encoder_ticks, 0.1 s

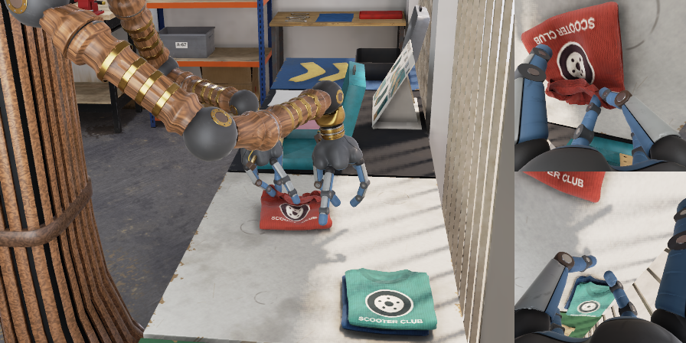R joints 18 53 -85 83 44 -85 83, 707 39 144, 17 0 -98, 93 -33 16, 26, tips 0 -23 179, 146 0 158, 0 23 178, -146 0 157. L joints 90 41 -127 120 16 -85 84, 498 266 70, 27 10 -96, -75 -60 -28, 0, tips 0 10 182, 116 0 177, 0 -7 183, -115 0 177. Torso joints 539. Base. Camera 716 -1584 911, -13 91 -39, 99 13 -3
2254,2652,1086,2987,2544,1078,2987,26,0,-23,179,146,0,158,0,23,178,-146,0,157,3075,2512,608,3410,2230,1077,3002,0,0,10,182,116,0,177,0,-7,183,-115,0,177,539,0,0,2048

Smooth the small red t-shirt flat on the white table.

2253,2652,1086,2987,2544,1078,2987,27,0,-23,179,145,0,158,0,23,178,-146,0,157,3085,2504,641,3409,2261,1046,3011,0,0,-28,153,116,0,177,0,46,138,-115,0,177,539,0,0,2048
